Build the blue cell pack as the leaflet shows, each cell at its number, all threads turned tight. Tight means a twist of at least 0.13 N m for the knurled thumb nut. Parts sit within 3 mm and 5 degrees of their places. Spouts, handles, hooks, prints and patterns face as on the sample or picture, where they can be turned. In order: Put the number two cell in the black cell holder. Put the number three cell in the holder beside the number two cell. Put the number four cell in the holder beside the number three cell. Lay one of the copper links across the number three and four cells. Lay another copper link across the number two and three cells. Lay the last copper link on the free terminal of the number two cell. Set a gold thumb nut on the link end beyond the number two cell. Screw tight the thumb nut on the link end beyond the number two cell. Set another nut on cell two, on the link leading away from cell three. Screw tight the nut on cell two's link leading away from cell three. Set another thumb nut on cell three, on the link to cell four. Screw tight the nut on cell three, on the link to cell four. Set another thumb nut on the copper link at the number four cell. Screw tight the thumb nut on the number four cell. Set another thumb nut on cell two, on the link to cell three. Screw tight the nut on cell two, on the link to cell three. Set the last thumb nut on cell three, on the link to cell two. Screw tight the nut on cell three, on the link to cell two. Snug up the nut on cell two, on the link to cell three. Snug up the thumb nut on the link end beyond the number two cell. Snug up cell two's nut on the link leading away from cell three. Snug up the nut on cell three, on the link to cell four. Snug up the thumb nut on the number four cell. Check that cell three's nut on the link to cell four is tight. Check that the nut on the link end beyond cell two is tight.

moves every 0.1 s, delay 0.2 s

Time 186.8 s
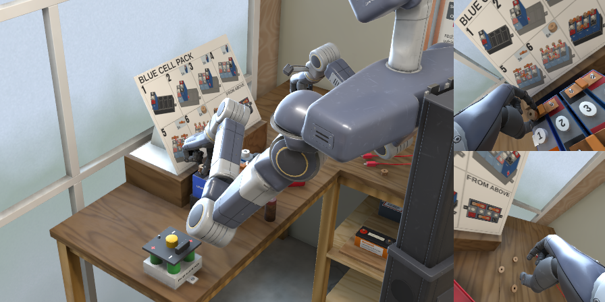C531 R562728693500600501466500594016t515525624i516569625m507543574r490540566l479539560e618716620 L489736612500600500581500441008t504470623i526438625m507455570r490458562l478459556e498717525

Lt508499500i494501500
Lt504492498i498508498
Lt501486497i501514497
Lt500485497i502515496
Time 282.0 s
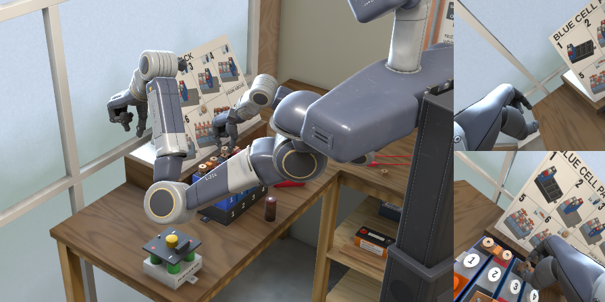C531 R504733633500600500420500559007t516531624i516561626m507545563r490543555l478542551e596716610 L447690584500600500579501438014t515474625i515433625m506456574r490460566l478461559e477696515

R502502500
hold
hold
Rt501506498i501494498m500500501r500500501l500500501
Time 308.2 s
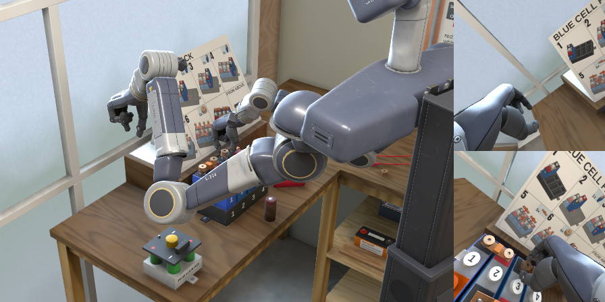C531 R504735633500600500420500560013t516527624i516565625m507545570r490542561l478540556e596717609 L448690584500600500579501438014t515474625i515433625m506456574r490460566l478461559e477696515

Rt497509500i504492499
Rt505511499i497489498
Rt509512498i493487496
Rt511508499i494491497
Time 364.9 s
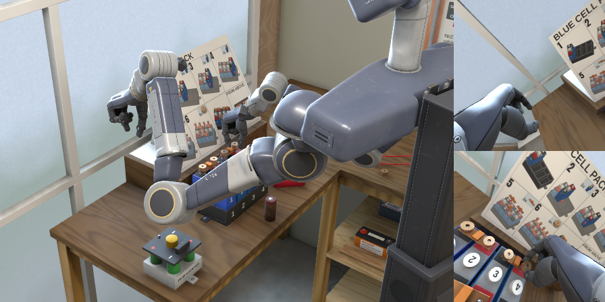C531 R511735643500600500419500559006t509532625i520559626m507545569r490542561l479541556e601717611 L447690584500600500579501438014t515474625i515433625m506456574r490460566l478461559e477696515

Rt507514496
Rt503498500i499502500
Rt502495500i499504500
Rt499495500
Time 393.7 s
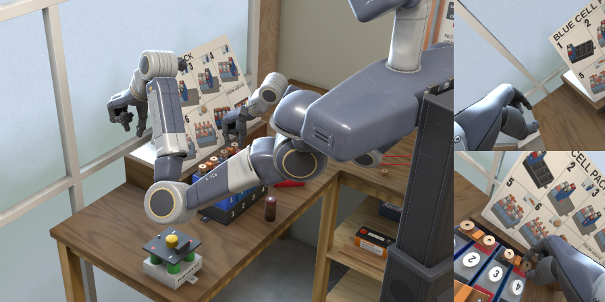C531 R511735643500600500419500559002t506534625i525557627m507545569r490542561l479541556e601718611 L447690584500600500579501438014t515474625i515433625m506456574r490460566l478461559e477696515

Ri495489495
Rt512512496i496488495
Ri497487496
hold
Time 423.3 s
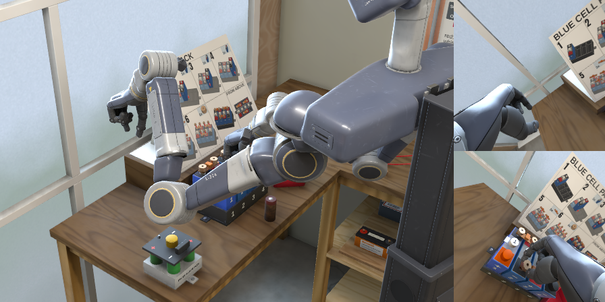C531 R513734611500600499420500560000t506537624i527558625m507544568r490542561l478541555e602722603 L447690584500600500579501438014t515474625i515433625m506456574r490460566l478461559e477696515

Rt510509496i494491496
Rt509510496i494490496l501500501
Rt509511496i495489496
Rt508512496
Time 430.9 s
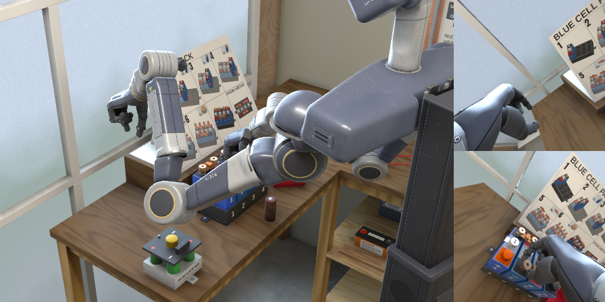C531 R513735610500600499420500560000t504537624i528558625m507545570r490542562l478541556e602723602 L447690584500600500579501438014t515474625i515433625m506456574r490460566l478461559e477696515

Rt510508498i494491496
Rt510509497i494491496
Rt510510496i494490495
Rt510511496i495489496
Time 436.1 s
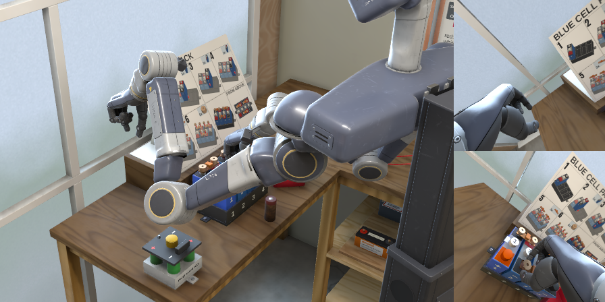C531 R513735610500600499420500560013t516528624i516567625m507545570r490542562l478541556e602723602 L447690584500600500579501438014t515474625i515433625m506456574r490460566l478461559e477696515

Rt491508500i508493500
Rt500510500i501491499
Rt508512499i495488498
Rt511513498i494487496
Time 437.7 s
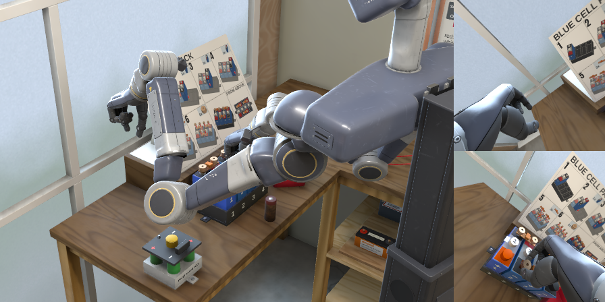C531 R513735611500600499420500560006t517533625i516562625m507545570r490542562l478541556e602723602 L447690584500600500579501438014t515474625i515433625m506456574r490460566l478461559e477696515

Rt494497500i504503500
Rt489501500i511499500
Rt485505500i513495500
Rt488507500i511493500
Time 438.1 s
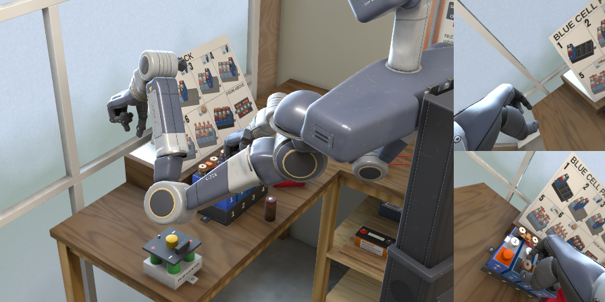C531 R513735610500600499420500560013t514528624i517567626m507545570r490542562l478541556e602723602 L447690584500600500579501438014t515474625i515433625m506456574r490460566l478461559e477696515

Rt496509499i504492499
Rt505511499i497489498
Rt510513498i494487496
Rt510508499i494491497
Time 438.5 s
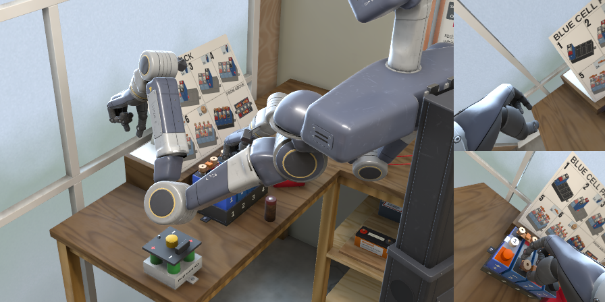C531 R513735610500600499420500560002t502535624i529559625m507545570r490542562l478541556e602723602 L447690584500600500579501438014t515474625i515433625m506456574r490460566l478461559e477696515

hold
Rt510506498i495492497
Rt510507497i495491496
Rt510508497i494491496
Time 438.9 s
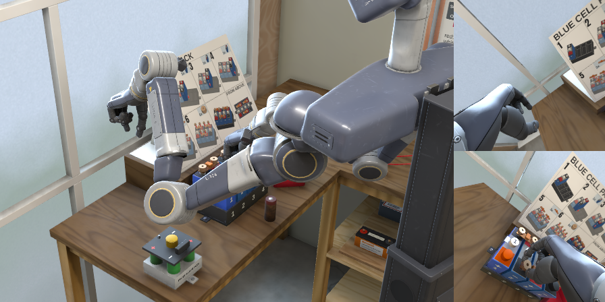C531 R513735610500600499420500560000t506537624i526559625m507545570r490542562l478541556e602723602 L447690584500600500579501438014t515474625i515433625m506456574r490460566l478461559e477696515

Rt510509497i494490496
Rt510511496i495489496
Rt509512496i496488496
Rt508513496
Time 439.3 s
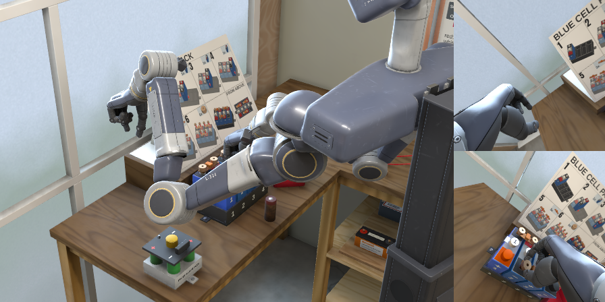C531 R513735610500600499420500560005t511533624i520562626m507545570r490542562l478541556e602723602 L447690584500600500579501438014t515474625i515433625m506456574r490460566l478461559e477696515

Rt503499500i497501500
Rt502496500i499504500
Rt501495499i500505499
Rt497497499i502503499
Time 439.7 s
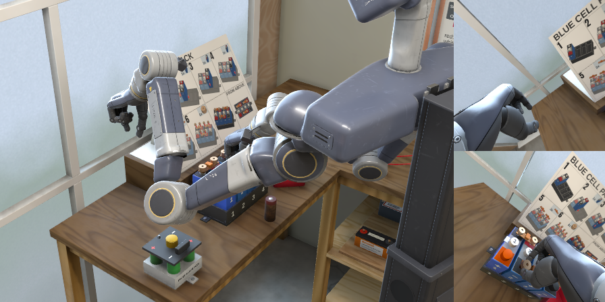C531 R513735611500600499420500560008t517531625i515564626m507545570r490542562l478541556e602723602 L447690584500600500579501438014t515474625i515433625m506456574r490460566l478461559e477696515

Rt491499500i508500500
Rt486504500i513496500
Rt486507500i513494500
Rt493508500i507493500
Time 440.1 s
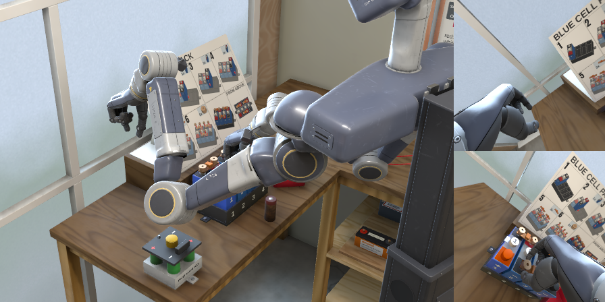C531 R513735610500600499420500560013t512528624i520567625m507545570r490542562l478541556e602723602 L447690584500600500579501438014t515474625i515433625m506456574r490460566l478461559e477696515

Rt501510500i499491499
Rt508512498i494487497
Rt510513498i494487496
Rt510507499i495491497
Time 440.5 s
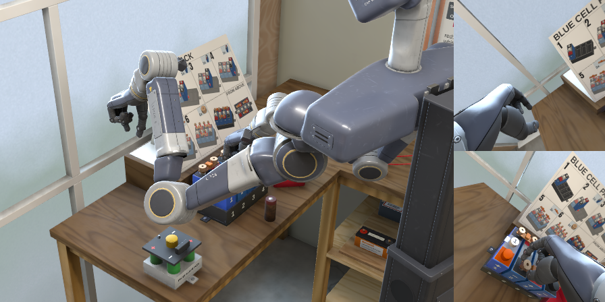C531 R513735610500600499420500560000t503537625i529559625m507545570r490542562l478541556e602723602 L447690584500600500579501438014t515474625i515433625m506456574r490460566l478461559e477696515

Rt510507499i495491497
Rt511507498i494492497
Rt511508497i494491496
Rt511509496i494490495
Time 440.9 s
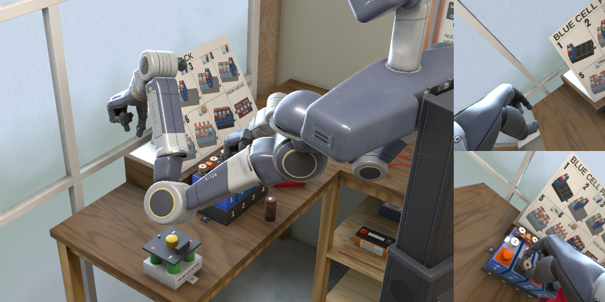C531 R513735610500600499420500560000t506537625i526559626m507545570r490542562l478541556e602723602 L447690584500600500579501438014t515474625i515433625m506456574r490460566l478461559e477696515

Rt511510496i494489495
Rt510511496i495488496
Rt509512496
hold
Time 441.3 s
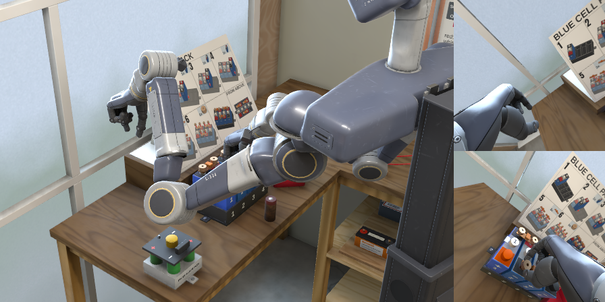C531 R513735610500600499420500560006t512533624i519562625m507545570r490542562l478541556e602723602 L447690584500600500579501438014t515474625i515433625m506456574r490460566l478461559e477696515

Rt502498500i498502500
Rt501495499i499505499
Rt499495499i500504499
Rt494498500i506502500
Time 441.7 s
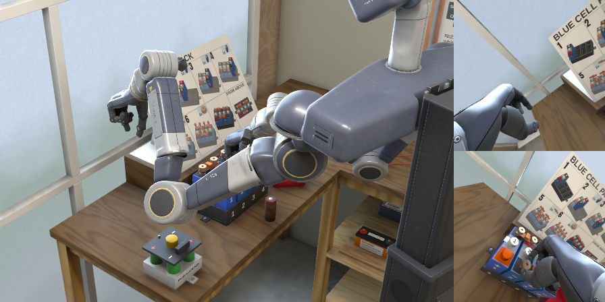C531 R513735611500600499420500560008t517531625i515564626m507545570r490542562l478541556e602723602 L448690584500600500579501438014t515474625i515433625m506456574r490460566l478461559e477696515

Rt487502500i511498500
Rt485506500i513494500
Rt490508500i510493500
Rt498509500i502492499
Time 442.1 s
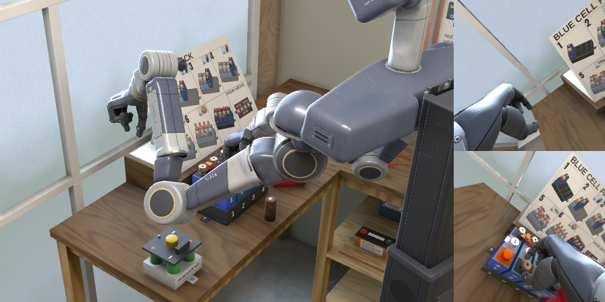C531 R513735610500600499420500560012t508529624i523566625m507545570r490542562l478541556e602723602 L447690584500600500579501438014t515474625i515433625m506456574r490460566l478461559e477696515

Rt506511499i496489498
Rt510513498i493487496
Rt510508499i494490497
Rt510507499i495491497
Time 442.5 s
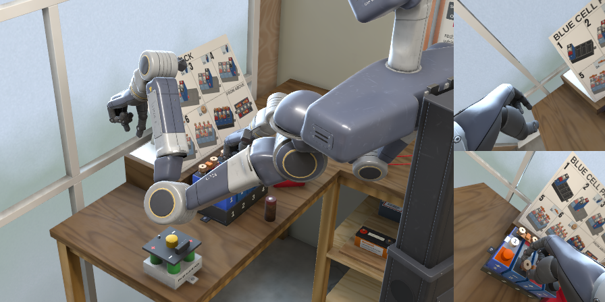C531 R513735610500600499420500560000t504537624i528558625m507545570r490542562l478541556e602723602 L447690584500600500579501438014t515474625i515433625m506456574r490460566l478461559e477696515

Rt510507498i495491497
Rt510508497i495491496
Rt510509496i494490495
Rt510511496
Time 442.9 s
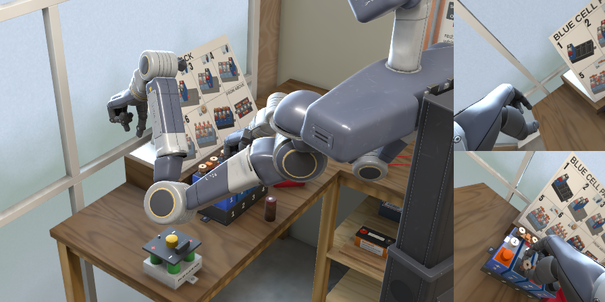C531 R513735611500600499420500560002t508535625i525560626m507545570r490542562l478541556e602723602 L447690584500600500579501438014t515474625i515433625m506456574r490460566l478461559e477696515

Ri495489496
Rt508512496
hold
Rt501498499i498501500
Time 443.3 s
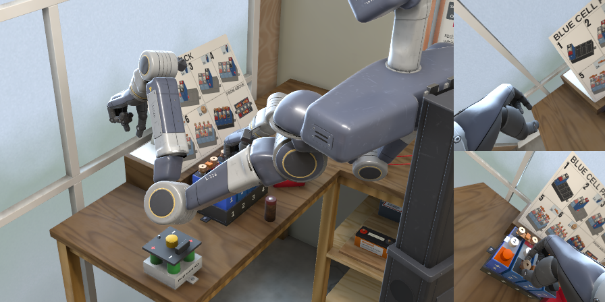C531 R513735611500600499420500560005t514533625i519562625m507545570r490542562l478541556e602723602 L447690584500600500579501438014t515474625i515433625m506456574r490460566l478461559e477696515

Rt500495500i498504500
Rt499495500i499505500
Rt495496500i503503500
Rt490500500i510500500
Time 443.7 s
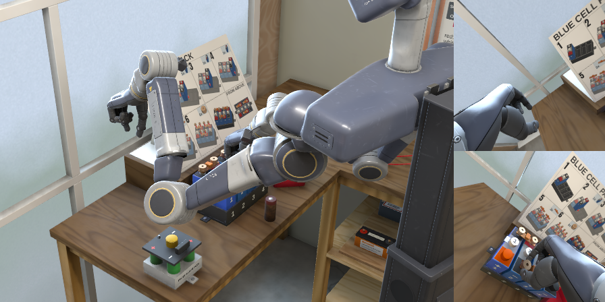C531 R513735610500600499420500560010t517530624i515565626m507545570r490542562l478541556e602723602 L447690584500600500579501438014t515474625i515433625m506456574r490460566l478461559e477696515

Rt486504500i514495500
Rt487507500i512493500
R501500500t494508499i505492499
Rt503511499i497490498
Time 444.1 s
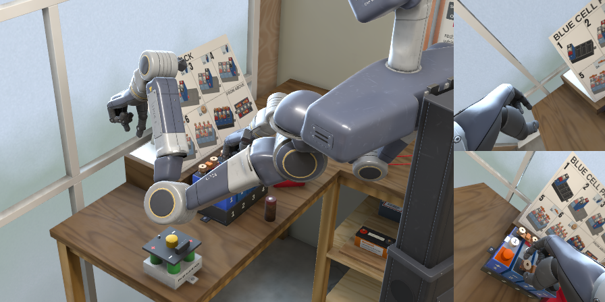C531 R513735610500600499420500560010t506530624i527565626m507545570r490542562l478541556e602723602 L447690584500600500579501438014t515474625i515433625m506456574r490460566l478461559e477696515

Rt510513498i494488496
Rt511509499i494491497
hold
Rt510507498i495492497
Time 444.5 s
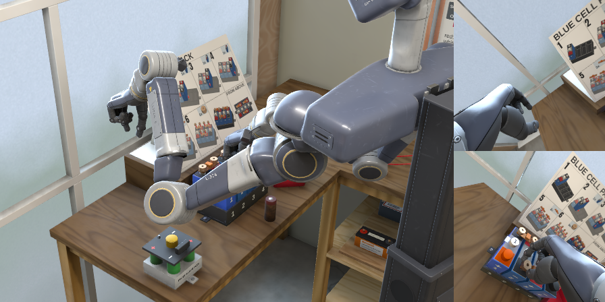C531 R513735610500600499420500560000t504538624i527557625m507545570r490542562l478541556e602723602 L447690584500600500579501438014t515474625i515433625m506456574r490460566l478461559e477696515

Ri495492497
Rt511508497i495491496
Rt511509496i495490496
Rt511511496i495490496
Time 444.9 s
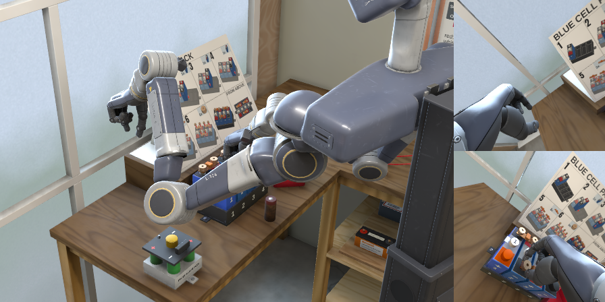C531 R513735610500600499420500560002t507535624i524560625m507545570r490542562l478541556e602723602 L447690584500600500579501438014t515474625i515433625m506456574r490460566l478461559e477696515

Ri495489496
Rt508513496
Rt503500500i497501500
Rt502497500i499503500
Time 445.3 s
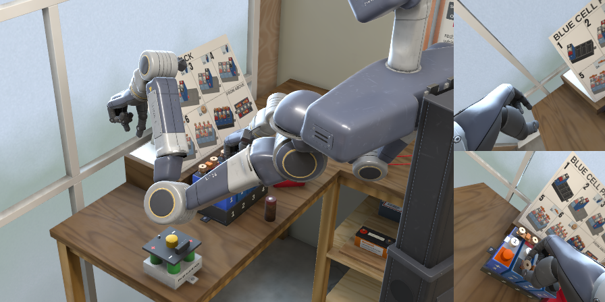C531 R513735611500600499420500560006t514532624i517562625m507545570r490542562l478541556e602723602 L447690584500600500579501438014t515474625i515433625m506456574r490460566l478461559e477696515

Rt501495500i499505500
Rt498496499i501503499
Rt492498500i507501500
Rt487503500i512497500
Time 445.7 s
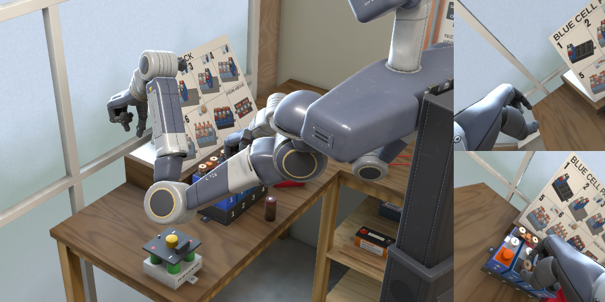C531 R513735610500600499420500560012t517529625i515566625m507545570r490542562l478541556e602723602 L447690584500600500579501438014t515474625i515433625m506456574r490460566l478461559e477696515

Rt486507500i514494500
Rt491508500i508493500
Rt500510499i501491499
Rt508512498i495488497
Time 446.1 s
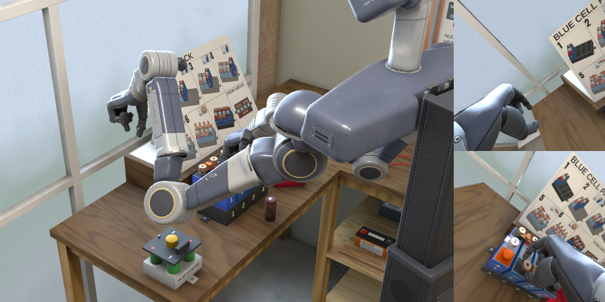C531 R513735610500600499420500560007t503532624i529563625m507545570r490542562l478541556e602723602 L447690584500600500579501438014t515474625i515433625m506456574r490460566l478461559e477696515

Rt510513497i493487496
Rt510507499i495491497
Ri495492497
Rt511507498i495492496
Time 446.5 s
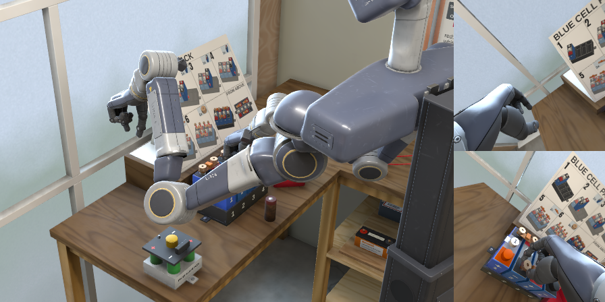C531 R513735610500600499420500560000t504538624i527558625m507545570r490542562l478541556e602723602 L447690584500600500579501438014t515474625i515433625m506456574r490460566l478461559e477696515

Rt511508497i494492496
Rt511509497i494491496
Rt511510496i494490496
Rt511511496i495489496
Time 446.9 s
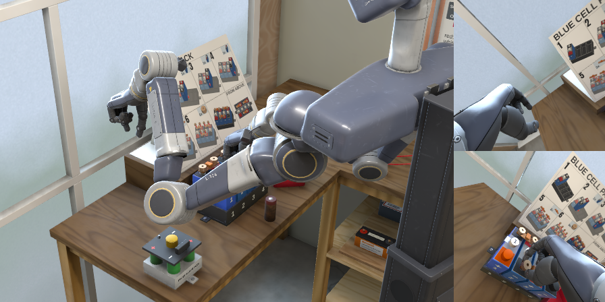C531 R513735610500600499420500560003t508535624i524560625m507545570r490542562l478541556e602723602 L447690584500600500579501438014t515474625i515433625m506456574r490460566l478461559e477696515

hold
hold
Rt502498500i498502500
Rt501495500i498505500
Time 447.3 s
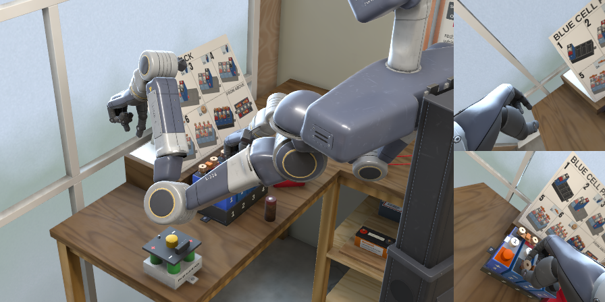C531 R513735611500600499420500560006t516532624i517562625m507545570r490542562l478541556e602723602 L447690584500600500579501438014t515474625i515433625m506456574r490460566l478461559e477696515

Ri499505500
Rt495497500i504503500
Rt489501500i511499500
Rt485505500i514495500
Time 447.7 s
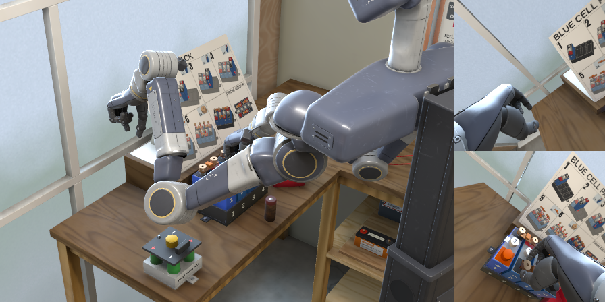C531 R513735610500600499420500560012t517529624i515566625m507545570r490542562l478541556e602723602 L447690584500600500579501438014t515474625i515433625m506456574r490460566l478461559e477696515

Rt488508500i511493500
Rt496509499i503491499
Rt505511499i496489498
Rt510513498i493487497
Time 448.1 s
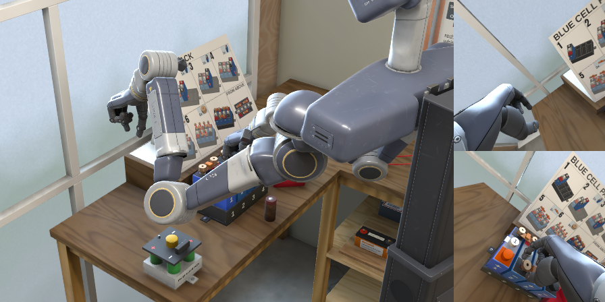C531 R513735610500600499420500560006t501533625i530562626m507545570r490542562l478541556e602723602 L447690584500600500579501438014t515474625i515433625m506456574r490460566l478461559e477696515

Rt511508499i495491497
Ri496491497
Rt510507498i495492496
Rt510508497
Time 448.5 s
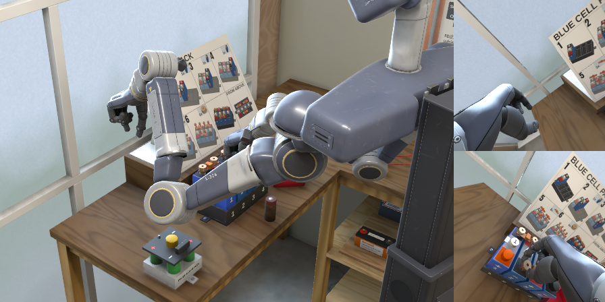C531 R513735610500600499420500560000t505537625i527558626m507545570r490542562l478541556e602723602 L447690584500600500579501438014t515474625i515433625m506456574r490460566l478461559e477696515

Rt511509497i494491496
Rt511510496i494490496
Rt511511496
Ri496488496
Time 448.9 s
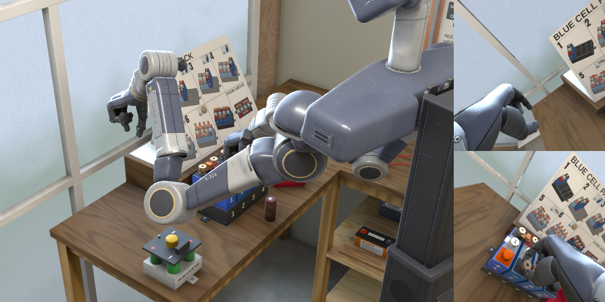C531 R513735610500600499420500560004t509534624i523561626m507545570r490542562l478541556e602723602 L447690584500600500579501438014t515474625i515433625m506456574r490460566l478461559e477696515

Rt508513496
Rt503499500i497501500
Rt502496500i498504500
Rt501495499i498505499
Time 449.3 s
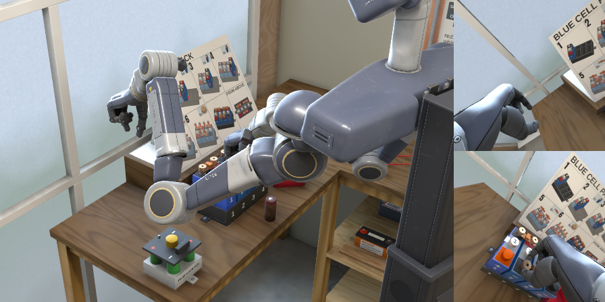C531 R513735611500600499420500560006t516532625i517563626m507545570r490542562l478541556e602723602 L447690584500600500579501438014t515474625i515433625m506456574r490460566l478461559e477696515

Rt497496499i502503499
Rt491499500i508500500
Rt486504500i513496500
Rt486507500i513494500
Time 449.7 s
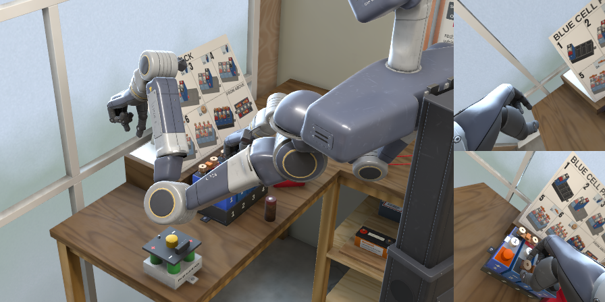C531 R513735610500600499420500560013t516528624i516567625m507545570r490542562l478541556e602723602 L447690584500600500579501438014t515474625i515433625m506456574r490460566l478461559e477696515

Rt493508500i507493500
Rt502510500i500491499
Rt509512498i494487497
Rt510513498i494487496
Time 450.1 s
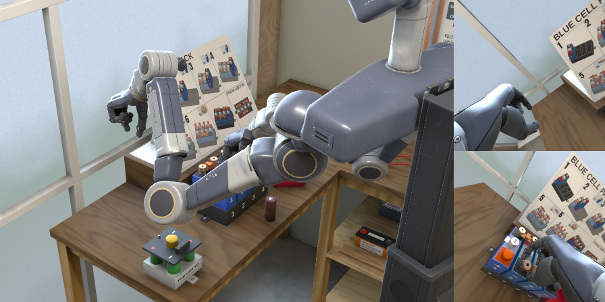C531 R513735610500600499420500560004t501534624i530561625m507545570r490542562l478541556e602723602 L447690584500600500579501438014t515474625i515433625m506456574r490460566l478461559e477696515

Rt510507499i495491497
Rt510507499i495492497
Rt511507498i494492497
Rt511508497i494492496
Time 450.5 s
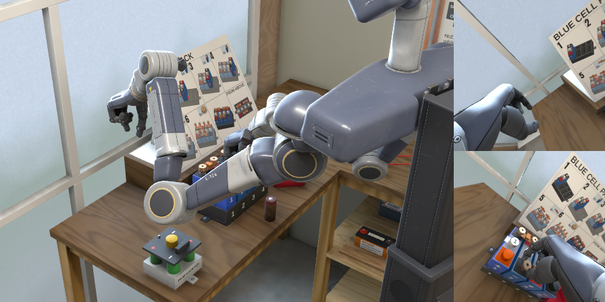C531 R513735610500600499420500560000t505537624i527557625m507545570r490542562l478541556e602723602 L447690584500600500579501438014t515474625i515433625m506456574r490460566l478461559e477696515

Rt511509496i494491495
R502500500t511510496i494490496
Rt510512496i495489496
Rt509512496
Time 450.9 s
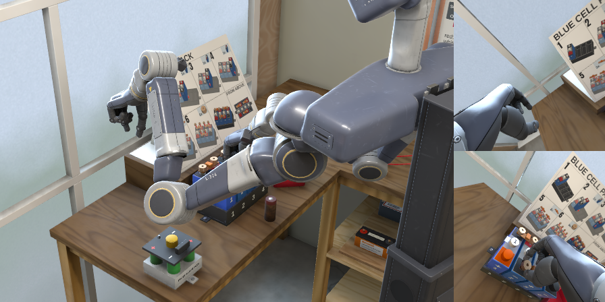C531 R513735610500600499420500560004t510534624i522561625m507545570r490542562l478541556e602723602 L447690584500600500579501438014t515474625i515433625m506456574r490460566l478461559e477696515

Ri499487496
Rt503498500i498502500
Rt501495500i498505500
Rt499495500i500505500
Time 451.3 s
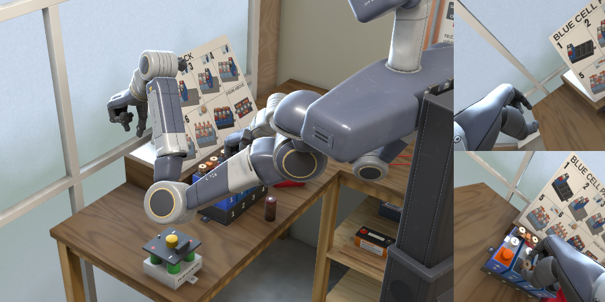C531 R513735611500600499420500560007t516532624i516563625m507545570r490542562l478541556e602723602 L447690584500600500579501438014t515474625i515433625m506456574r490460566l478461559e477696515

Rt494498500i506502500
Rt488502500i512498500
Rt486506500i514494500
Rt489508499i509493499
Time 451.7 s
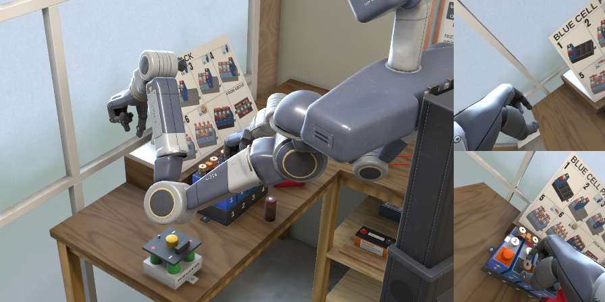C531 R513735610500600499420500560013t514528625i518567626m507545570r490542562l478541556e602723602 L447690584500600500579501438014t515474625i515433625m506456574r490460566l478461559e477696515

Rt498509499i502491499
Rt506512498i496489497
Rt510513498i493487497
Rt510508499i494491497
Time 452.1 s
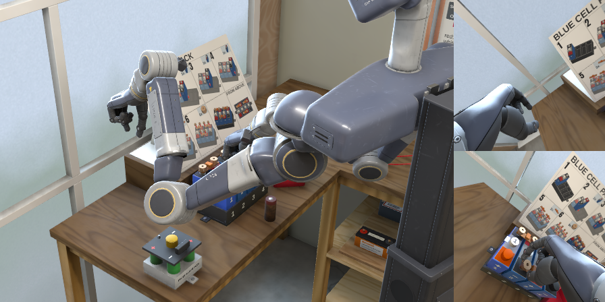C531 R513735610500600499420500560001t503536624i529559625m507545570r490542562l478541556e602723602 L447690584500600500579501438014t515474625i515433625m506456574r490460566l478461559e477696515

Rt510507499
Ri495491496
Rt511508497i495491496
Ri494490496
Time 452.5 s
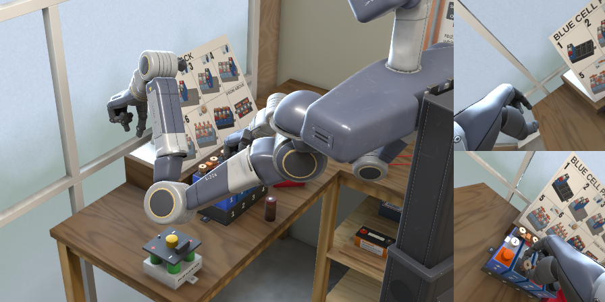C531 R513735610500600499420500560001t506536625i526559626m507545570r490542562l478541556e602723602 L447690584500600500579501438014t515474625i515433625m506456574r490460566l478461559e477696515

Rt510510496i494490496
Rt509512496i495489496
Ri496488496
Rt506513495
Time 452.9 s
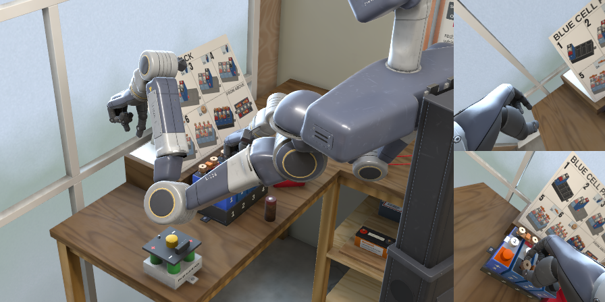C531 R513735611500600499420500560006t513533625i520562626m507545570r490542562l478541556e602723602 L447690584500600500579501438014t515474625i515433625m506456574r490460566l478461559e477696515

Rt501499499i498501500
Rt500495500i500504500
Rt499495500i500505500
Rt495496500i503503500
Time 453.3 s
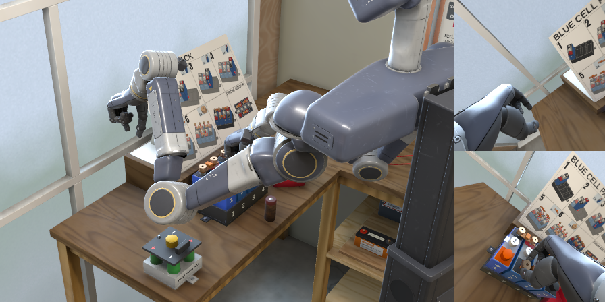C531 R513735611500600499420500560006t518533624i515563626m507545570r490542562l478541556e602723602 L447690584500600500579501438014t515474625i515433625m506456574r490460566l478461559e477696515

Rt489500500i509500500
Rt485504500i513496500
Rt487507500i513494500
Rt495509499i506492499
